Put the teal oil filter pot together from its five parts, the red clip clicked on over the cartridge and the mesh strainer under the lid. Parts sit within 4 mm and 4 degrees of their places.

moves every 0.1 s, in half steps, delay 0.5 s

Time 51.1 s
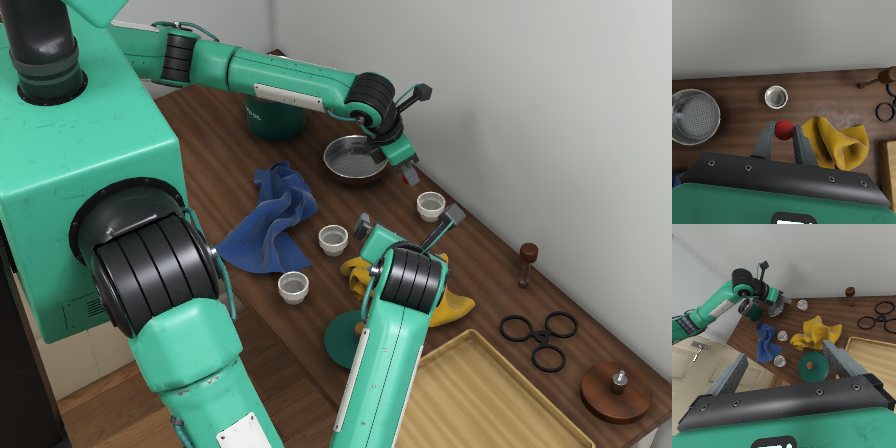C545 R520763501500553585586543473110e489783382 L530815593535592515538500408027e423763616

L426486587500480500500
L424490588500480500500
L424490588501482502500
L426492587501484502500
L426494587500484500500
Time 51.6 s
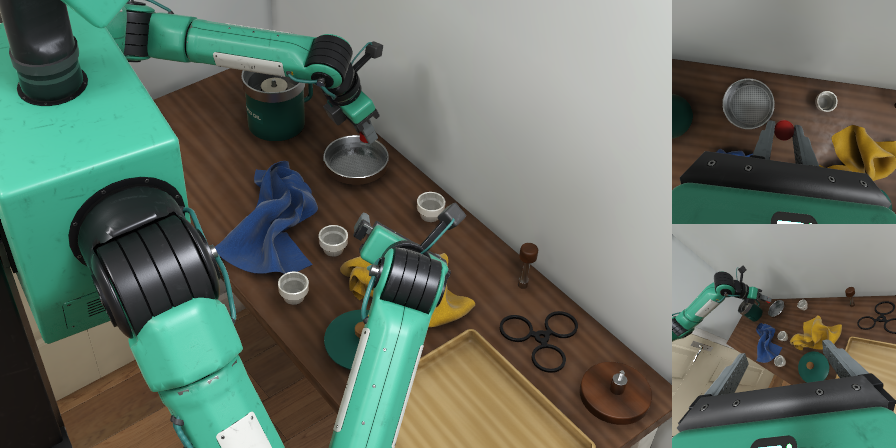C545 R520763501500553585586543473110e489783382 L511810617531593521556500417027e403757626

L426496587502486499500
L425498586502488499500
L425500586500490500500
L428504584500492500500
L441510569
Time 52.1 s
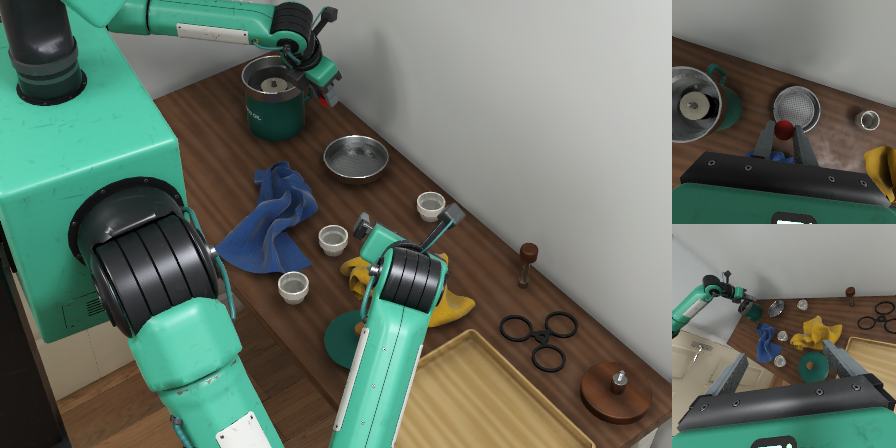C545 R520763501500553585587542473110e489783382 L492807641527593526569500428027e384747632

L454514552501498502500
L472514531
L485512514
L495506503
L497500499
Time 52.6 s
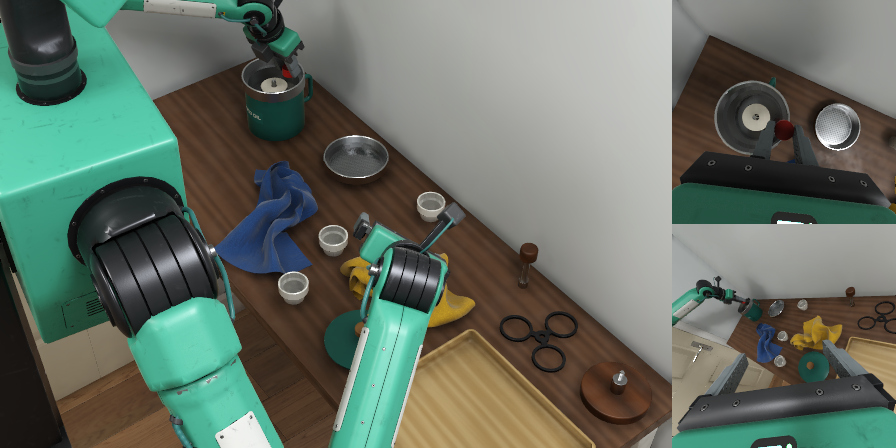C545 R520763501500553584587542473110e489783382 L473808665524593529576500435027e369737634

hold
hold
hold
hold
hold
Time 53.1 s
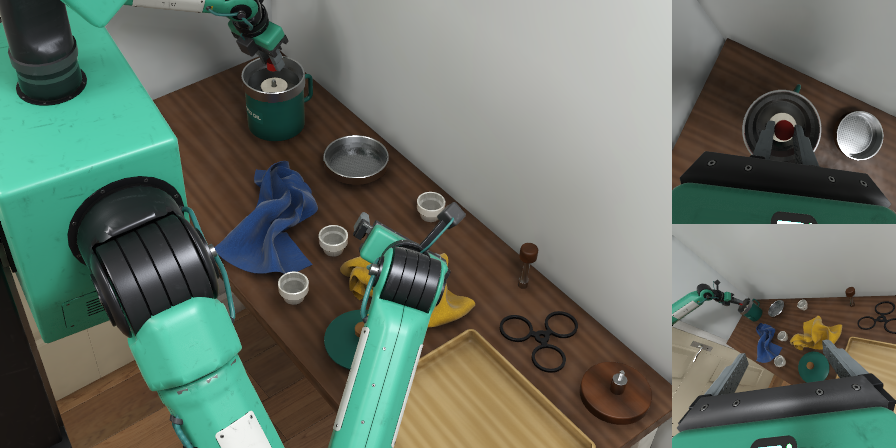C545 R520763501500554584586542473110e489784382 L466812673523593529577501436027e366735633

hold
hold
L501498495
L503498494
L501496495
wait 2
L496512498
L494526497
L495528496
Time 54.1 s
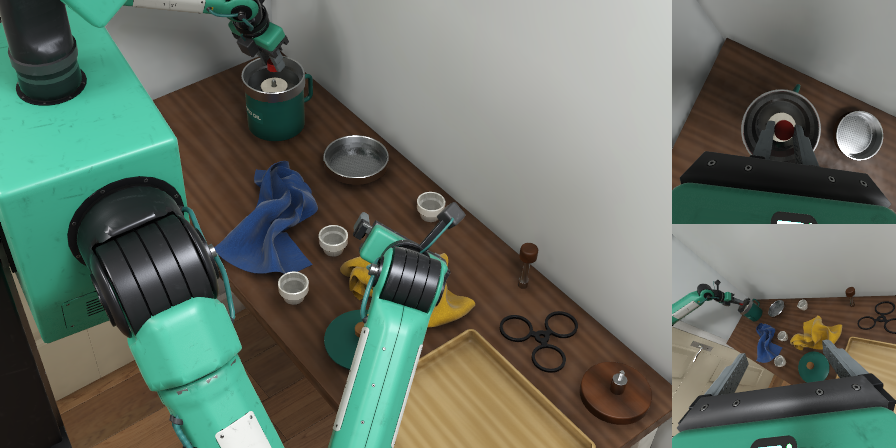C545 R520763501500554584587542473110e489784382 L466812673523593529577501436027e366736633

L496520498
L497516499
L499514498
L501514497
L500516496
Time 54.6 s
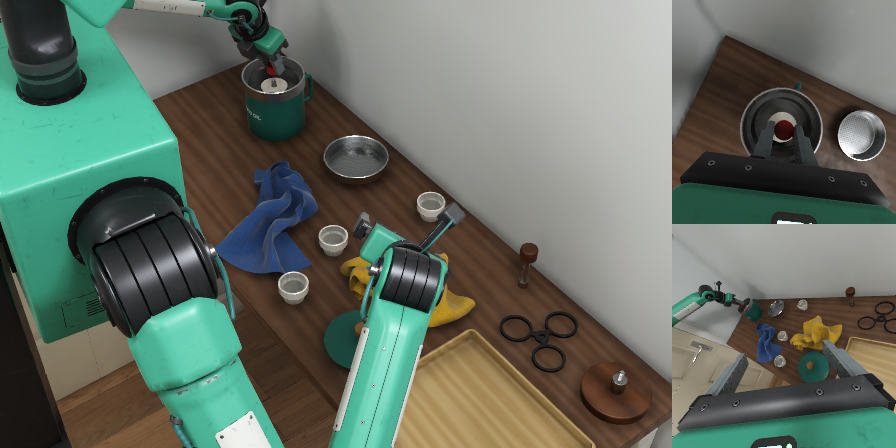C545 R520763501500554584587542473110e489784382 L466815673523593529577501436027e367737633

L498516497
L499516498
L499516498
L499522498
L499528498e509506499
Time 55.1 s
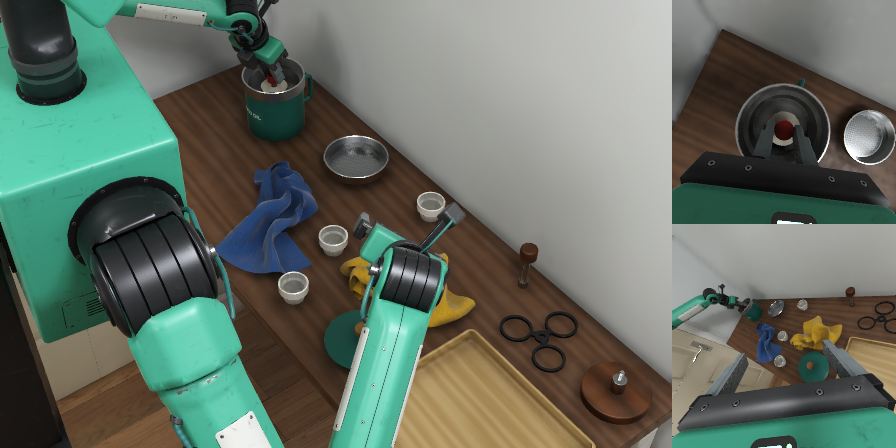C545 R520763501500554584587542473110e489783382 L466820673523593529577501436027e367739633

L499532498e511510498
L499532498497500502500
hold
L499518498
L499504498
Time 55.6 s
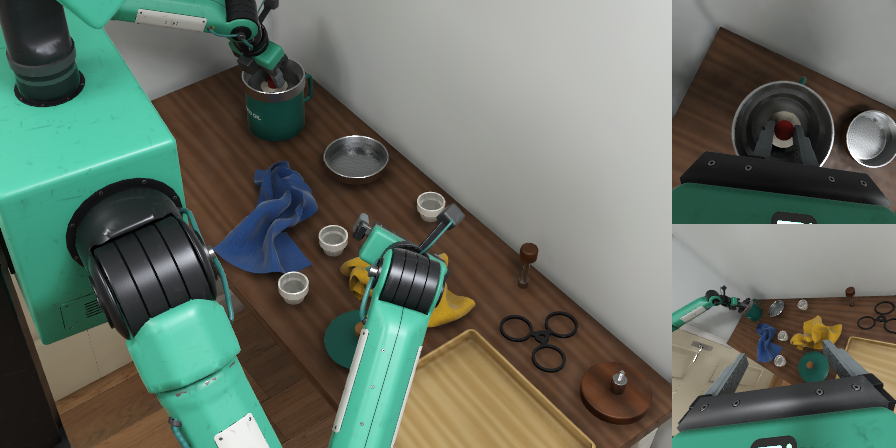C545 R520763501500553585587542473110e489783382 L466823673524592530577501436027e368741632

L499494498
L499484498
L498480497
L497482495
hold
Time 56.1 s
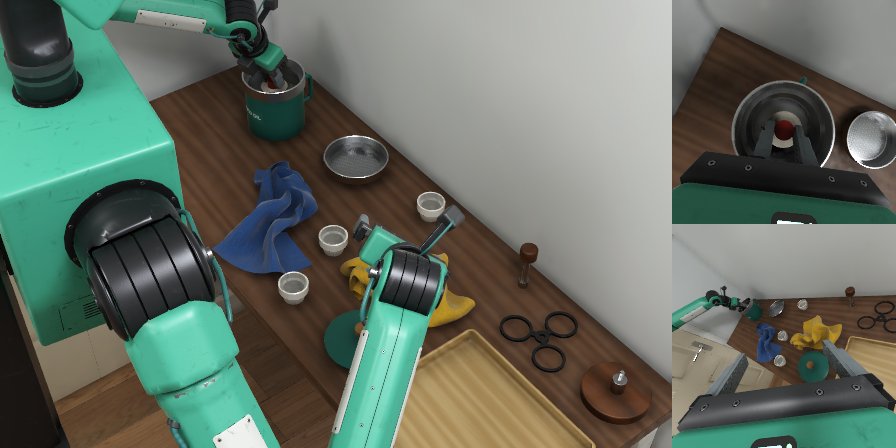C545 R520763501500553585587542473110e489783383 L466823673524592531577501437027e368740632

hold
L501496497
hold
hold
L498498497
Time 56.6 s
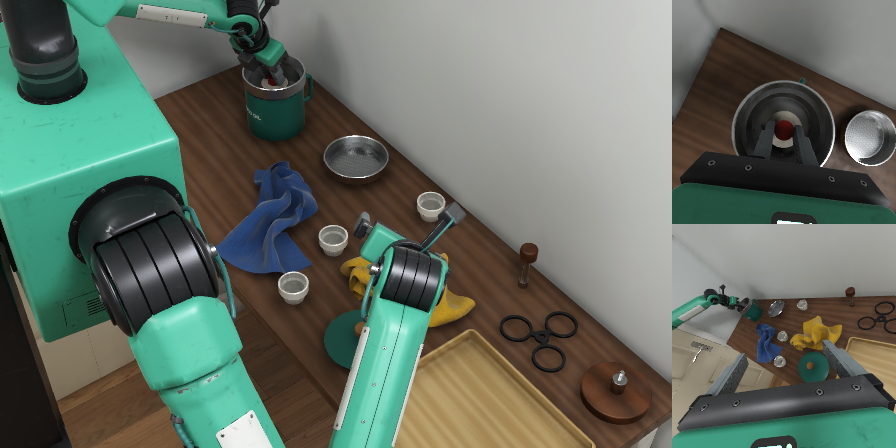C545 R520763501500554584586542473110e489783382 L466821673524593529577500436027e368739633

L498506497
L498512497500500500517
L499510498
hold
hold
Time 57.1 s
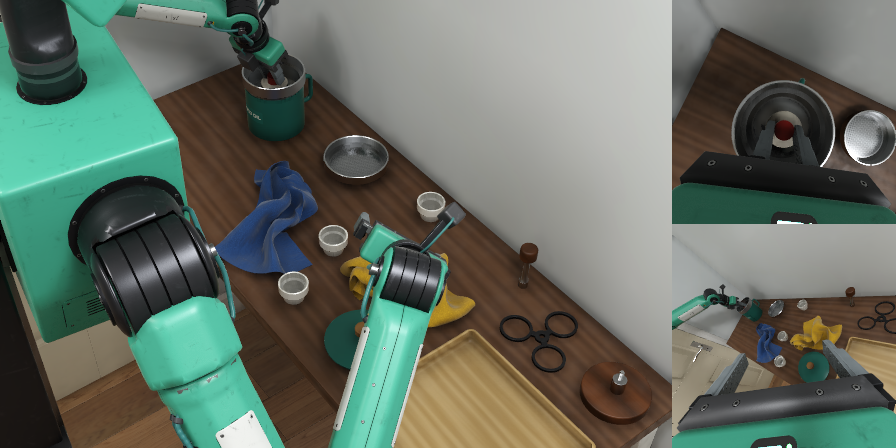C545 R520763501500554584587542473110e489783382 L466821673524593529577500436027e368739633

L498492497
L496470493
L495448487
L503436473500506500500
L515438459500514500500
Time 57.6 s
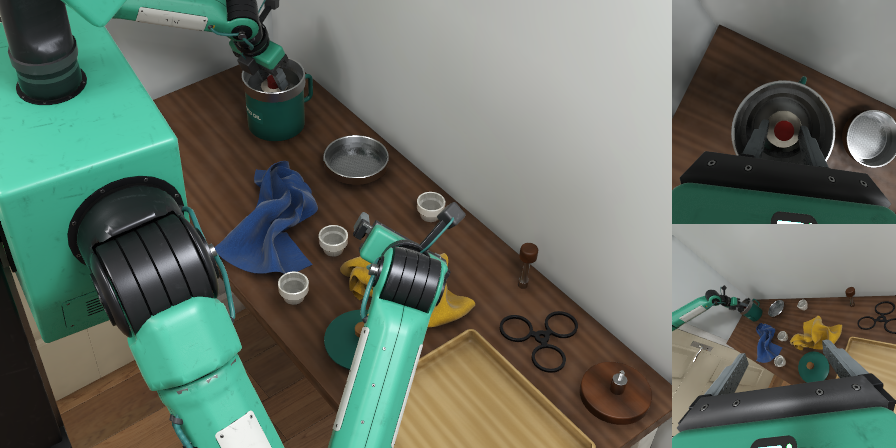C545 R520763501500554584587542473110e489783382 L466823673524593529577500436044e368740632

L538458438500520500500
L558482422500524500483
L570502410498528501500
L573514411498528501500
L573524415500526500500
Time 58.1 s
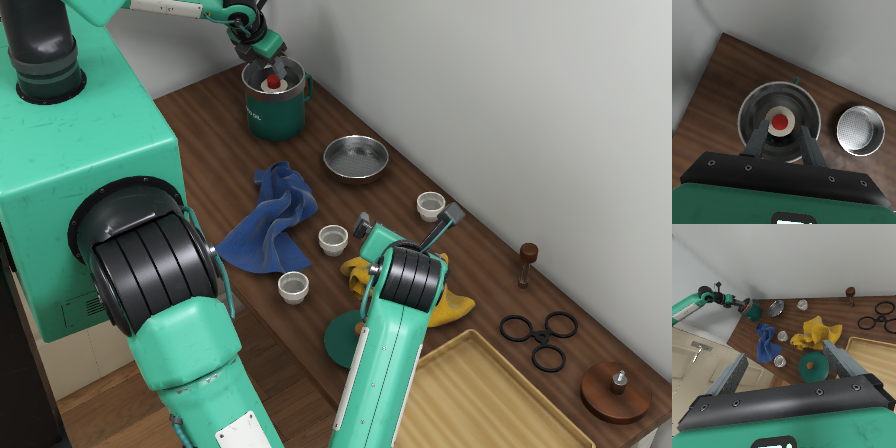C545 R520763501500554584587542473110e489783382 L466812669525593528575500434044e365735633

L573530418500526500500
L572536421500528500500e565546488
L571542424500528500500e568544486
L569550427500526500500
L564554435498526501500
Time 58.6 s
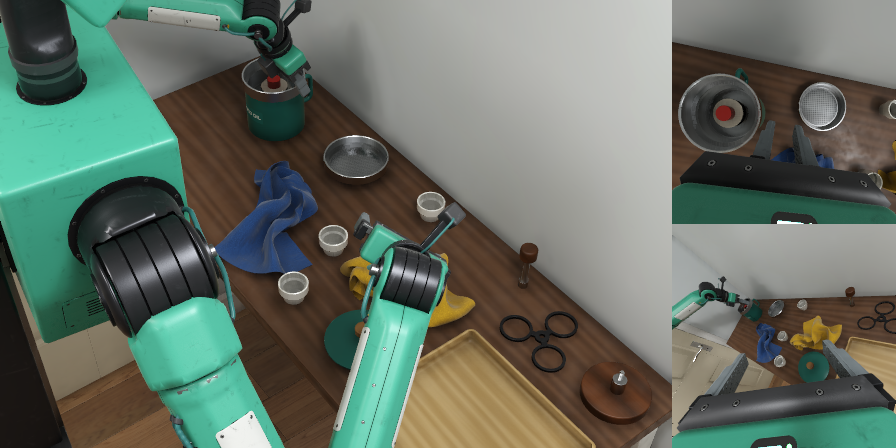C545 R520763501500554584586542473110e489783382 L482811648530593521558500418027e372741633

L551550449500522500500
L537542464499516498500
L523530480499510498500
L512520488500506500500
hold
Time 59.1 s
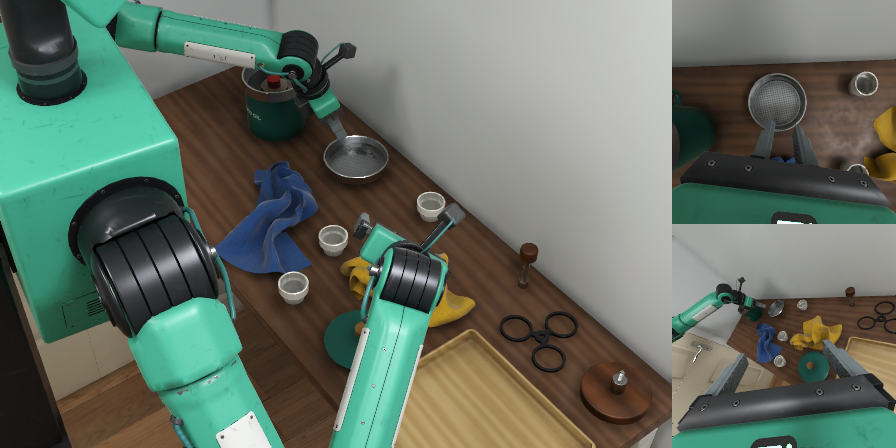C545 R520763501500554584586542473110e489783382 L501823628534593513536500407027e389753629

hold
L499498498
hold
hold
hold
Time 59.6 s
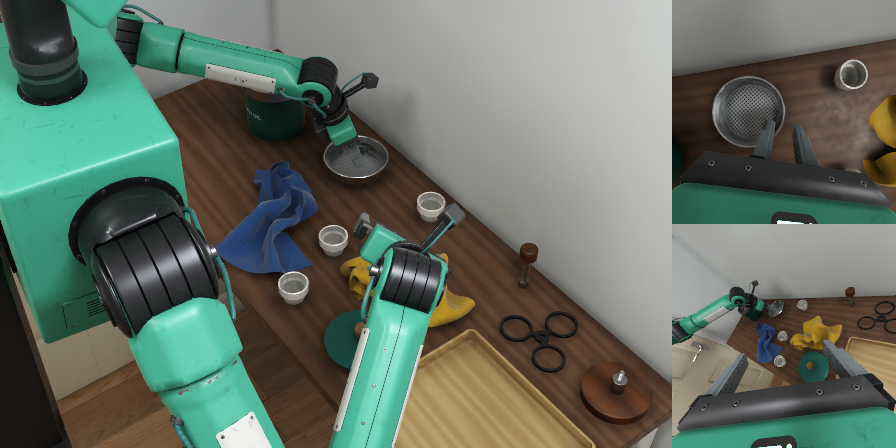C545 R520763501500553584587542473110e489783382 L509832621535593509525500403027e398760624

hold
L497498499
L497498502
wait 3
L503524501
L509550504
L512560505500502500500
L515548505
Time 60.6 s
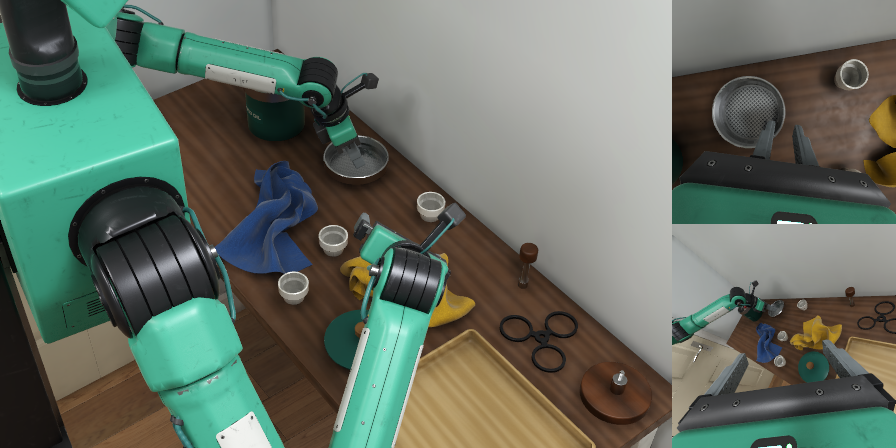C545 R520763501500553584586542473110e489783382 L509832622535593509525500403027e398760624

L511536503
L507522500
L502510499
hold
hold
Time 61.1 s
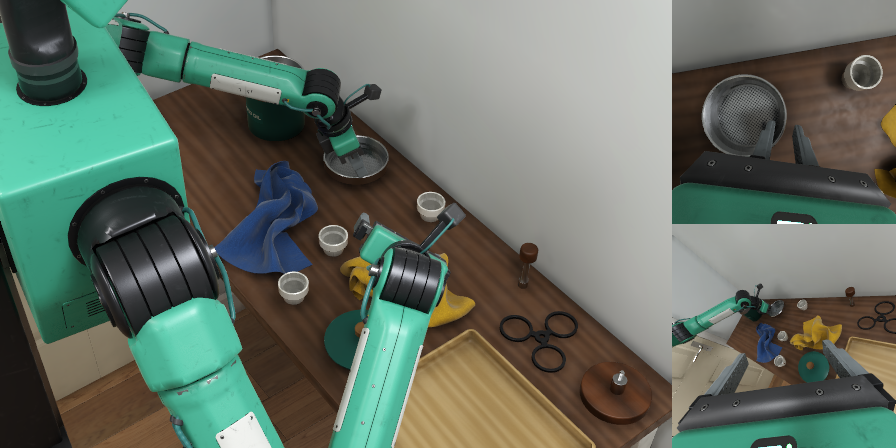C545 R520763501500553584586542473110e489783382 L511841622535593508525500403027e401764622

hold
L499498498500500500473
hold
hold
hold
